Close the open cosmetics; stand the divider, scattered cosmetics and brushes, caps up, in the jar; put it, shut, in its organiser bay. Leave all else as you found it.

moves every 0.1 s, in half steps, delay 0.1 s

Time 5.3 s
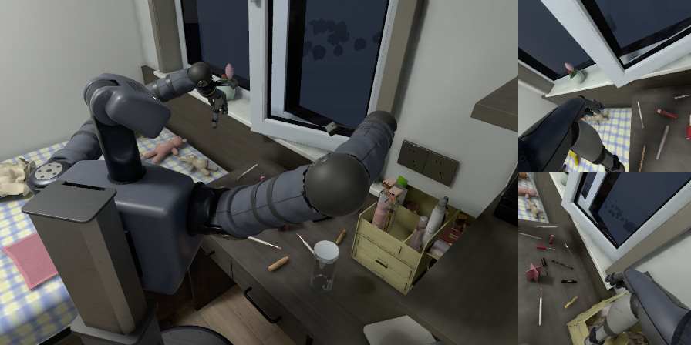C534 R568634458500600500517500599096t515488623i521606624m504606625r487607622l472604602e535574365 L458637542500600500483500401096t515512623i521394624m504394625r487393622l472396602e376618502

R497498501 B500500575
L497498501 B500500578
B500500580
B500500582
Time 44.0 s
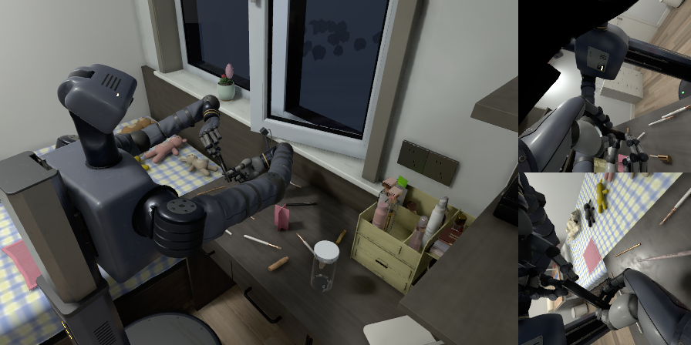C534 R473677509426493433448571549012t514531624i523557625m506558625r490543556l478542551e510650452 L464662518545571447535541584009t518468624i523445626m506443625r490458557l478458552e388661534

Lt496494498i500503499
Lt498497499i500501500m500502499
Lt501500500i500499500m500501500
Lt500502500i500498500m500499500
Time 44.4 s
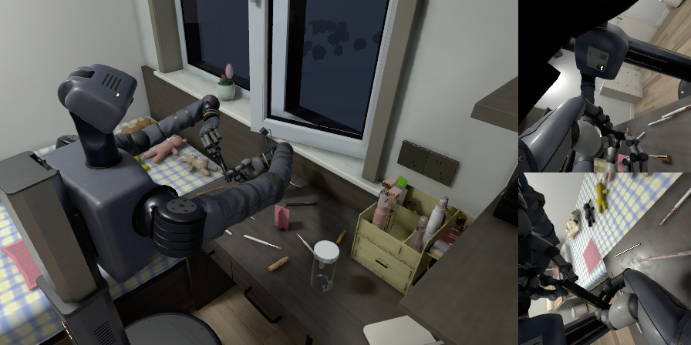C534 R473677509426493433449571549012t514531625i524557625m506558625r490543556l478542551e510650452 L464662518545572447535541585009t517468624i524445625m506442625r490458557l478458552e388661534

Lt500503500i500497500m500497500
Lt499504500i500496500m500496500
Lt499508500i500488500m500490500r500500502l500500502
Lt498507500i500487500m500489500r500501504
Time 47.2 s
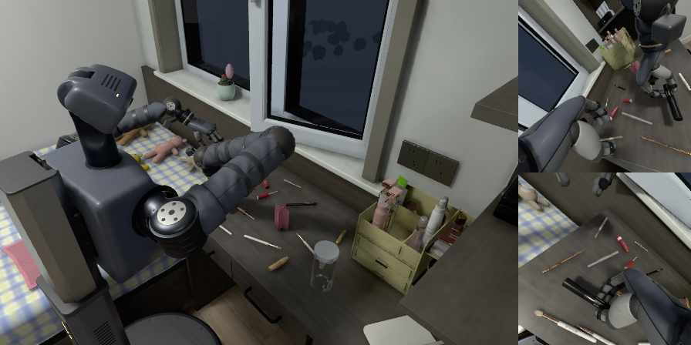C534 R465702503486598488570519569012t515531625i524558625m506558625r490543556l478542551e514613451 L454676549527596496406527522034t515478624i524429625m506428626r490460566l478461559e347652534

R508536506513510482500e494564513 L501508507499494502500
R505530502506504492500e501552503
R504526500e504538500
R503516499e503524497 Le499496502
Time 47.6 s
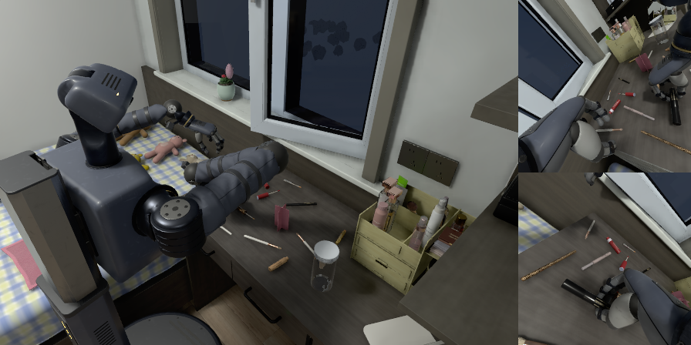C534 R467711505500600499577500564012t514532624i524558625m506559625r490543556l478542551e511627455 L454679552525597496404525515034t515478624i524429625m506428626r490460566l478461559e346653534

hold
R500500500
hold
Rt503516495m499493497
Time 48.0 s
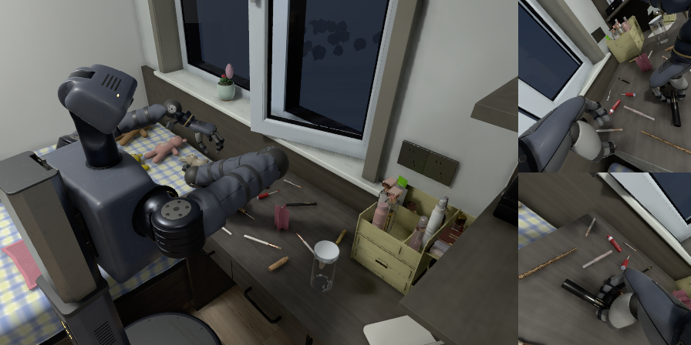C534 R467713505501600499577500564012t514532624i524558625m506559625r490543556l478542551e512630454 L454679552525597496404525515034t515478624i524429625m506428626r490460566l478461559e346652534

Rt502508498i499496499m500497499
Rt500499500i500501500m501500500
Rt500498500i500502500m500502500
Rt500498500i500503500m500503500
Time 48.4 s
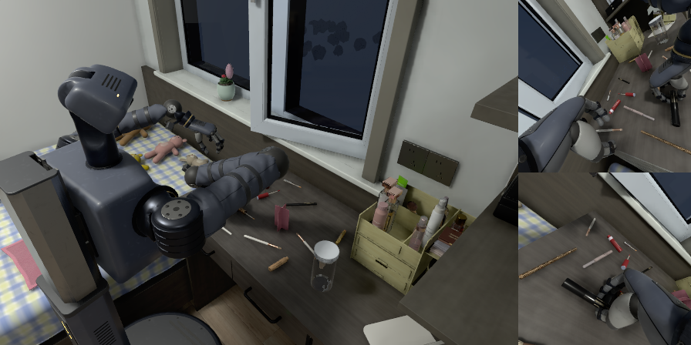C534 R467713505501600499577500564014t514530625i524559626m507560625r490543556l478542551e512630454 L454679552525597496404525515034t515478624i524429625m506428626r490460566l478461559e346652534

Rt500497500i500504500m500504500
Rt500493500i500509500m500508500r500498502l500499502
Ri500509500m500508500r500499504l500499503
Rt501497500r500497504l501498506
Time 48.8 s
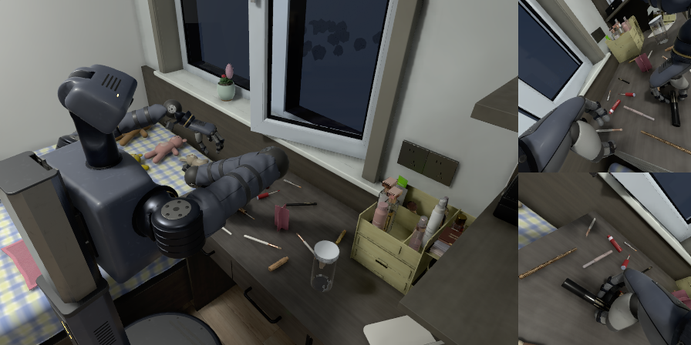C534 R467713505501600499577500564023t514526625i524564626m507565625r490543556l478542551e512630454 L454679552525597496404525515034t515478624i524429625m506428626r490460566l478461559e346652534

Rr500499506l500499503
Rr500500504l501498503
Rr500500504l501499503
hold
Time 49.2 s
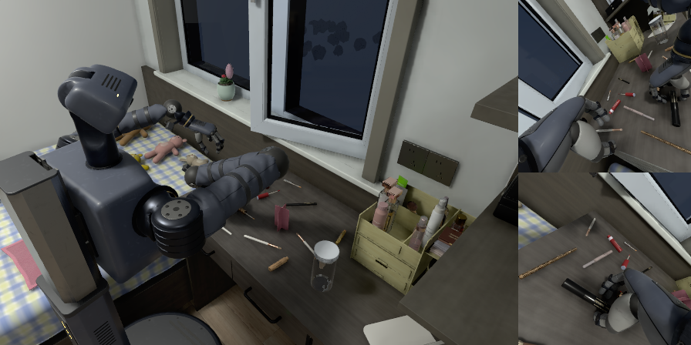C534 R467713505501600499577500564032t515523625i524570626m507570625r490540563l478540556e512630454 L454679552525597496404525515034t515478624i524429625m506428626r490460566l478461559e346652534

R502490501r500500502 L497500503
R502474501l500500501 L490500508
R512458512502504501500r500500501l500500501 L483498512
R531450529502510501500 L481498513
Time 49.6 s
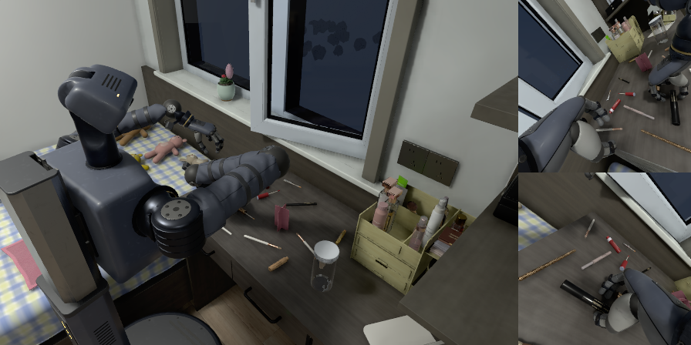C534 R468710505500600499577500564032t515523625i524570626m507570625r490540565l479539559e512628454 L453679553525597496404525515034t515478624i524429625m506428626r490460566l478461559e345652534

R551452547502516501500e509468491 L476500518
R569456566502520501500 L471500526
R577462577502522501500 L462500531
R581472578502522501500 L455500537
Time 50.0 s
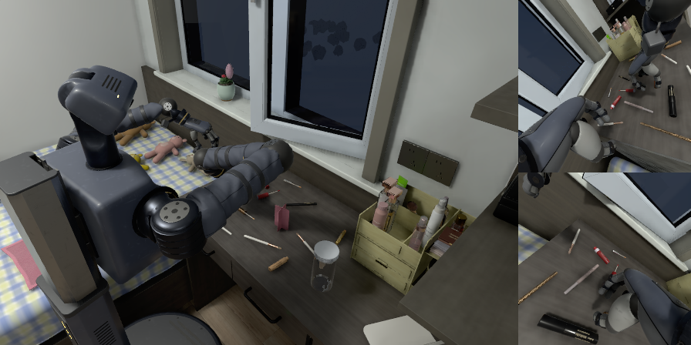C534 R478700515500600500584500555032t515523625i524570626m507570625r490540566l479539559e514622452 L448679557525597497404525515034t515478624i524429625m506428626r490460566l478461559e342651533

R581480578503522499500e485502513 L455500537
R581488578501522498500e476508520 L459500532
R577498572498518499500e468518527 L466500526
R566510563498516499500e466532526 L476500520
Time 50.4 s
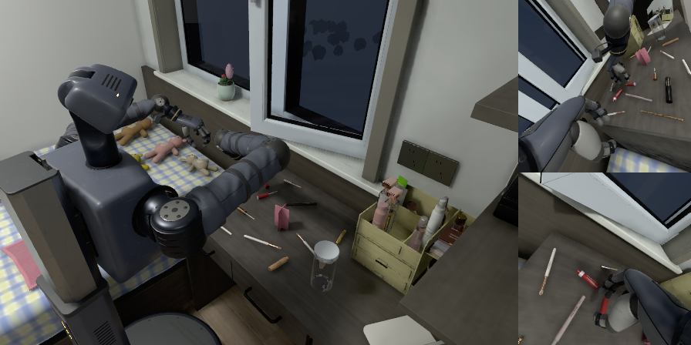C534 R496695533500600501592500540032t515523625i524570626m507570625r490540566l479539559e511623454 L438679564525597497404525515034t515478624i524429625m506428626r490460566l478461559e338649532

R547520546501512498500e470542522 L486500511e496494500
R527528528501506498500e479546512 L494500504e499498502
R512522512e489534506 Le500504500
hold
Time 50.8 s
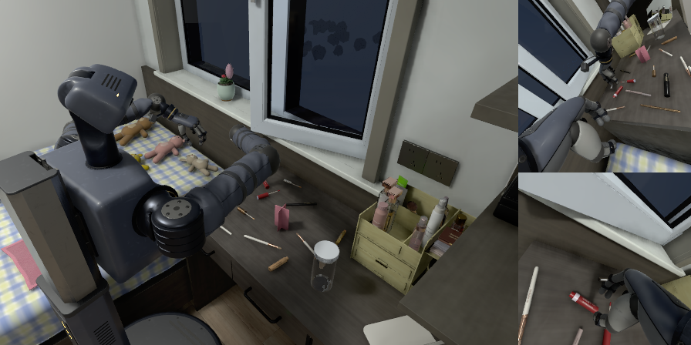C534 R507699543500600499595501531032t515523625i524570626m507570625r490540566l479539559e505632459 L435679567525597496404525515034t515478624i524429625m506428626r490460566l478461559e336648531

R500502500
hold
hold
hold
hold
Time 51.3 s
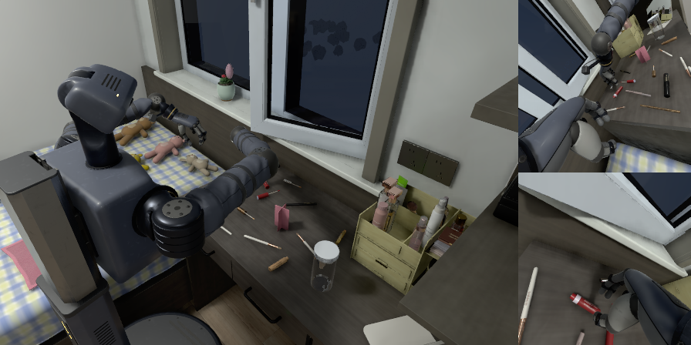C534 R508700544500600500595500531032t515523625i524570626m507570625r490540566l479539559e505633459 L435679567525597496404525515034t515478624i524429625m506428626r490460566l478461559e336649531

R500522500e497524501
R499544502e491544500
R499552502e489548500
R501546503e487546499
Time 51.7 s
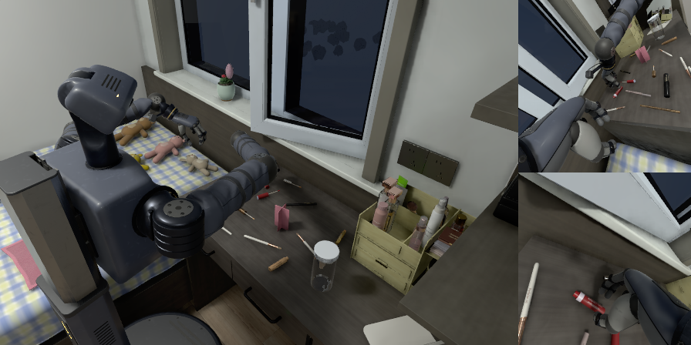C534 R508706544500600500595500531032t515523625i524570626m507570625r490540566l479539559e504638459 L435678567525597496404525515034t515478624i524429625m506428626r490460566l478461559e336649531

R500538500e490538498
R501526498e494524499
R501514498
hold
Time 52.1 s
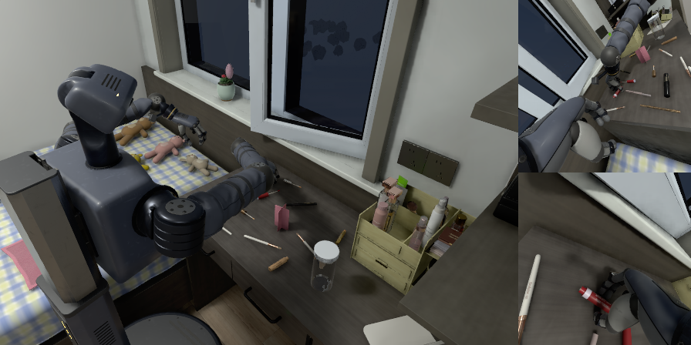C534 R508713544500600500595500532032t515523625i524570626m507570625r490540566l479539559e502646459 L435679567525597496404525515034t515478624i524429625m506428626r490460566l478461559e336649531

hold
Rt500505500i499495500m500496500
Rt500506500i499494500m500495500
Ri500494500m500495500
Rt500507500i500494500m500495500
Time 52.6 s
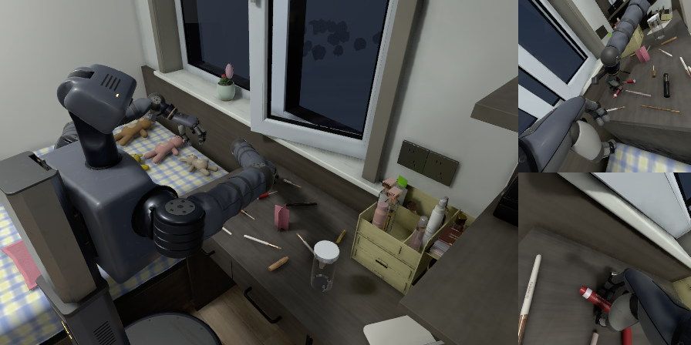C534 R508713544500600500595500532026t515525625i523566626m507566625r490540566l479539559e502646459 L435679567525597497404525515034t515478624i524429625m506428626r490460566l478461559e336649531

Rt501507499i500494500m500495500
R503506499t501507499i500494500m500495500
Rt500508499i500493499m500495500
Rt500502500i500497500m500495500
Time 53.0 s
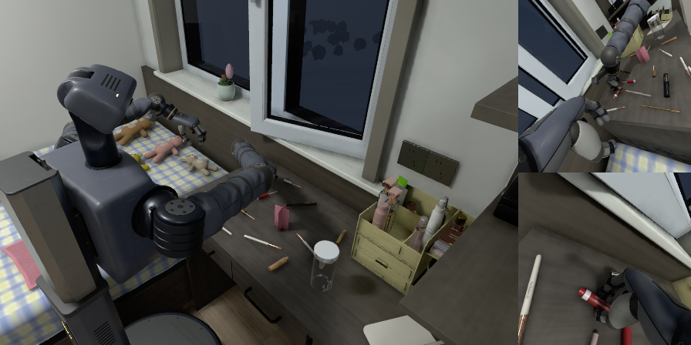C534 R508713544500600500595500532015t515530625i524559626m507560625r490540566l479539559e502646459 L435679567525597497404525515034t515478624i524429625m506428626r490460566l478461559e336649531

Ri500499500m500497500
Rt501508498i499495499m500497499
Rt501514496i498493497m499495497r500500497l500500498
Rt502519494i498491496m499493496l501500497
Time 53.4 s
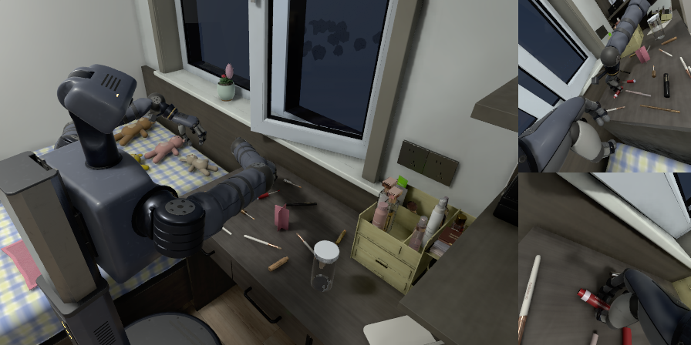C534 R508713544500600500595500532013t515530625i524558626m507558626r490540565l479539559e502646459 L435679567525597497404525515034t515478624i524429625m506428626r490460566l478461559e336649531

Rr500500497
Rr500500497l501501497
Rr500500497
hold
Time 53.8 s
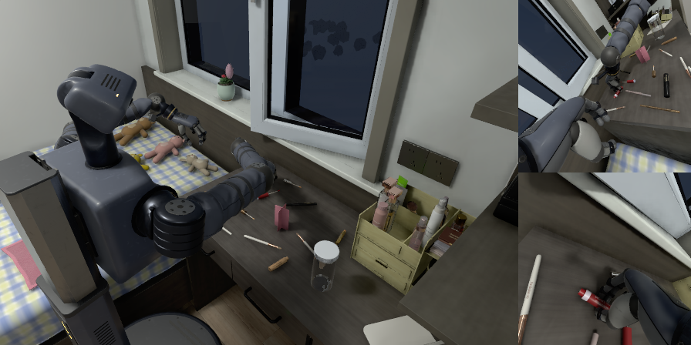C534 R508713544500600500595500532012t515531625i524558625m506558625r490540562l479540556e502646459 L435679567525597497404525515034t515478624i524429625m506428626r490460566l478461559e336649531

Rr500500497l500500498
R503504499 L504502500t500498500i500501500m500501500
R503498499 L520504496498506499500t500499500
R503490499r500501498l500501498e503502497 L540508490498512499500
R502480501e504504495 L569514483496524498500
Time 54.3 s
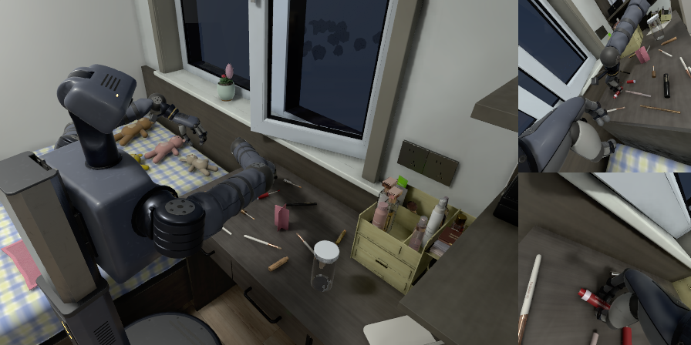C534 R508713544500600500595500532012t515531625i524558625m506558625r491540558l479540553e502646459 L438679566525597495405526518032t515477624i524430625m506429626r490460566l478461559e340651533

R501474498 L592518476495536498500
R501460492501494498500r499501499l500501499 L609520468494542499500
R503442484502486496500 L620522462496546500500
R504422462503472493500 L621520456497546501500
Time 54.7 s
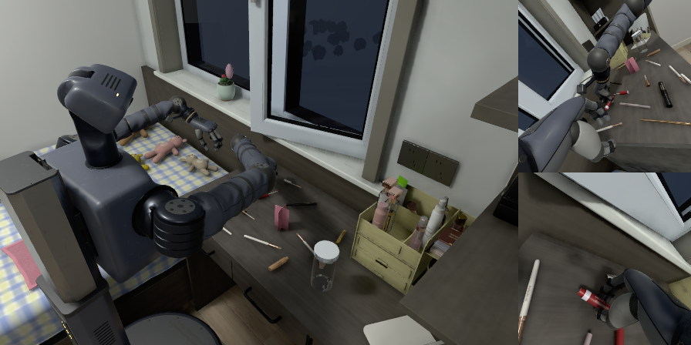C534 R508707543501600500594499533012t515531625i524558625m506558625r490541557l479541551e505645457 L455683561524596485412528538032t515477624i524430625m506429625r490460566l478461559e360656537

R506408443505456489500r500502499 L619520451500542504500e654484495
R508400429508446488500 L616520443504540506500e653472482
R507396422509442491500 L614520438508538506500e656466466
R509398418509442491500 L610522431514536508500e649458447
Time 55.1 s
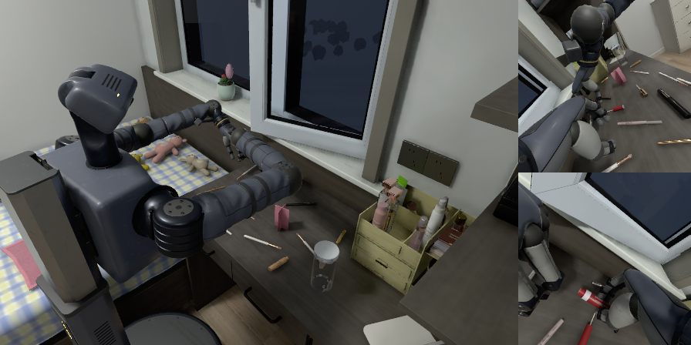C534 R509688533508600506580490559012t515531625i524558625m506558625r490543556l478542551e523635443 L481688551515596478429526565032t515477624i524430625m506429626r490460566l478461559e395653536

R509404416510444492500 L605522425519532511500
R509408416510450493500e553456379 L588524422524526509500
R509408418509454495500 L573530421527522508500
R506424434508464497500 L548534443522514505500e553490456
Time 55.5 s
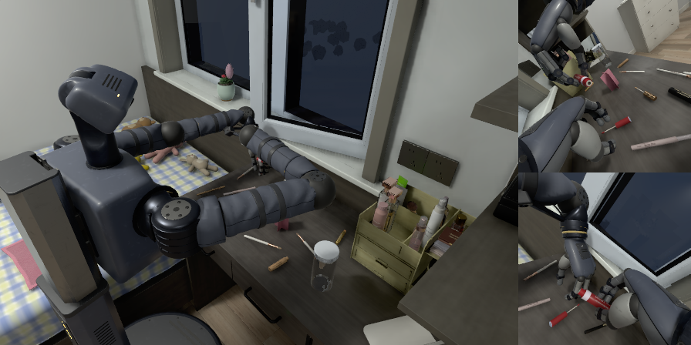C534 R512666515510598517549480585012t515531625i524558625m506558625r490543556l478542551e538625417 L503693534503599489446511584032t515477624i524430625m506429626r490460566l478461559e425645522

R505446454505478498500 L528532467514506502500e524496476
R503472475502488501500 L512524488e509502491
L503512499
hold
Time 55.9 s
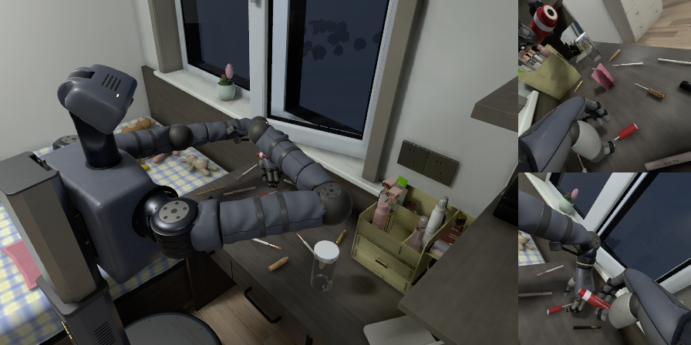C534 R513654504508597524531475592012t515531625i524558625m506558625r490543556l478542551e542621400 L510700526500600500452500588032t515477624i524430625m506429626r490460566l478461559e433644515

hold
hold
hold
hold
L488520492
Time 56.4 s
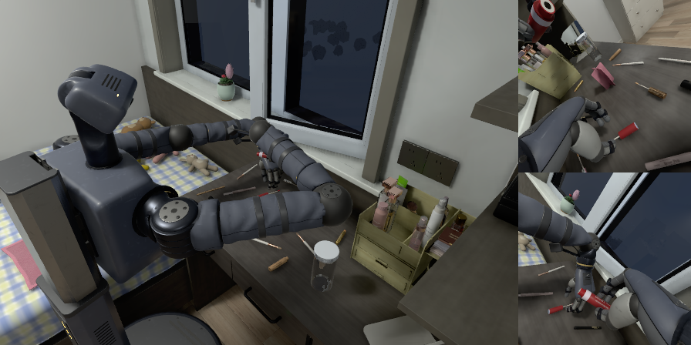C534 R513654504508597523531475592012t515531625i524558625m506558625r490543556l478542551e542621400 L510700526500600500452500588032t515477624i524430625m506429626r490460566l478461559e432644515

L475542487
L475550488e462532526
L480546491500502500500
L488538492
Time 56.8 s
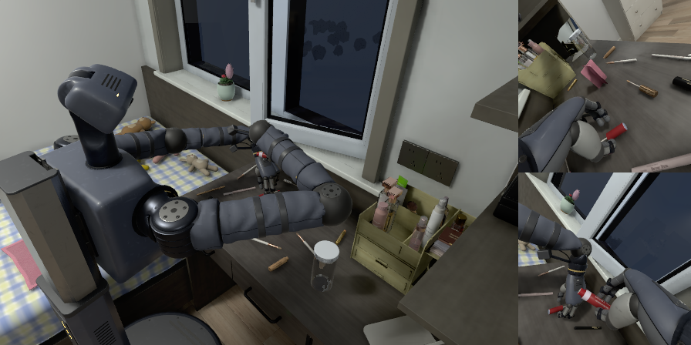C534 R512654504508597523531475592012t515531625i524558625m506558625r490543556l478542551e542621400 L506708524500600500452500588032t515477624i524430625m506429626r490460566l478461559e426650520

L495528496
L498516499
hold
Lm501500500
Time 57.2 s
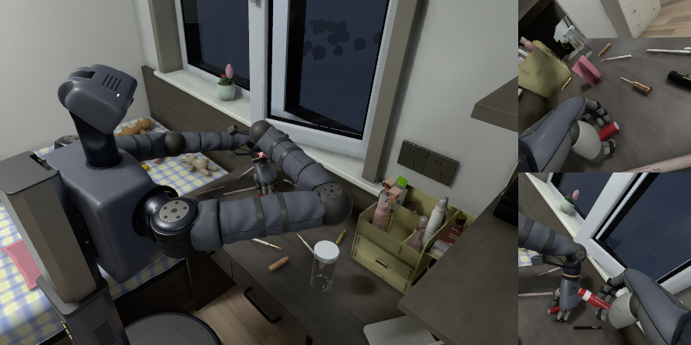C534 R513654504508597523531475592012t515531625i524558625m506558625r490543556l478542551e542621400 L505713523500600500453500588032t515477624i524430625m506429625r490460566l478461559e424653520

L500502500t500496500i500504500m501504500
Lt500495500i500505500m500505500
Li500505500m500505500
Lt500494500i500505500m500505500
Lt500494500i500505500m500505500
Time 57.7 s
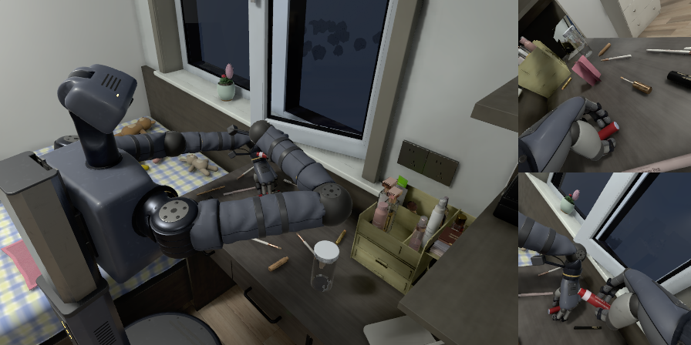C534 R512654504508597523531475592012t515531625i524558625m506558625r490543556l478542551e542621400 L505713523500600500453500588024t515474625i524435625m506435625r490460566l478461559e424653520

Lt500494500i500505500m500505500
Lt500493500i500505500m500506500
Lt500493499i500505500m500506500
Lt500496499i500502500m500501500
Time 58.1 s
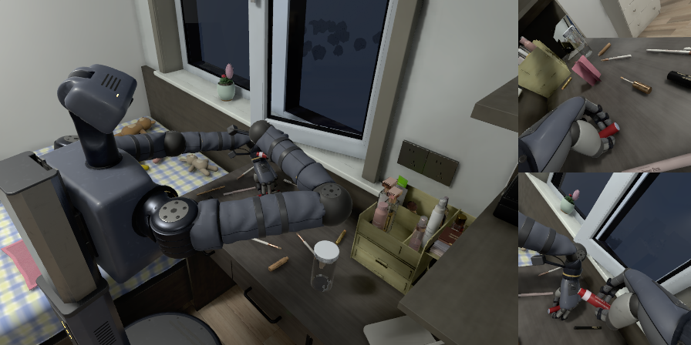C534 R512654504508597523531475592012t515531625i524558625m506558625r490543556l478542551e542621400 L505713523500600501453500588016t515471625i524440626m506440626r490460566l478461559e424653520

Lt500490497i499503499m500503498r500500499
Lt501484495i499505497m499505496r500500497l501500498
Lt501480494i498508497m499508496
Lt502482494r500500497l501499497
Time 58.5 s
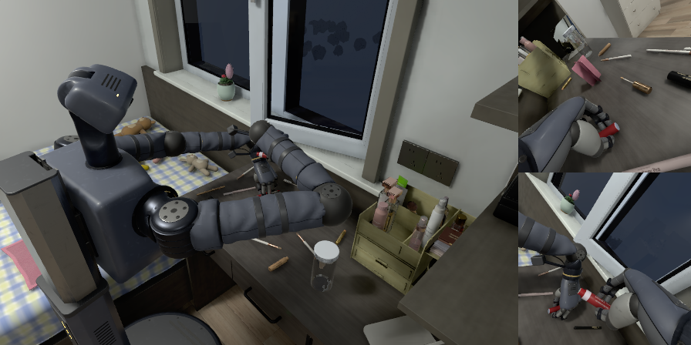C534 R513654504508597523531475592012t515531625i524558625m506558625r490543556l478542551e542621400 L505713523500600500453500588013t515469625i524441626m506441625r490460565l478461559e424653520

Lr500500497
Ll501499498
Lr500500497l500500498
hold
R500498500 L500500500r500499497l500500498
